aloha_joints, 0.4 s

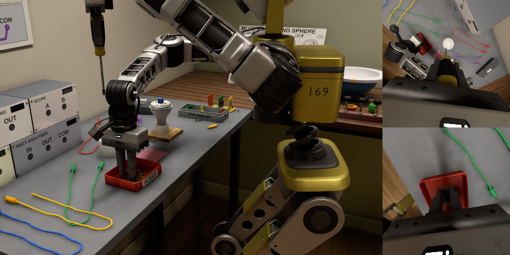R joints 91 -15 -102 67 -84 79 10, 397 149 32, 0 0 -100, 94 -33 0, 18. L joints 127 -3 -108 42 -51 105 65, 497 1 343, 1 0 -100, 34 -94 1, 31. Torso joints 337. Base. Camera 115 1007 496, 12 -92 -36, -99 -13 -1
[2.219, -0.060, -1.879, 0.738, -0.893, 1.825, 1.135, 0.29, 1.586, -0.255, -1.773, 1.167, -1.473, 1.386, 0.176, 0.16, 0.337, 0.000, 0.000, 0.000]

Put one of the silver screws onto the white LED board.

[2.219, -0.060, -1.878, 0.737, -0.892, 1.826, 1.135, 0.00, 1.572, -0.258, -1.785, 1.165, -1.483, 1.373, 0.178, 0.16, 0.337, 0.000, 0.000, 0.000]
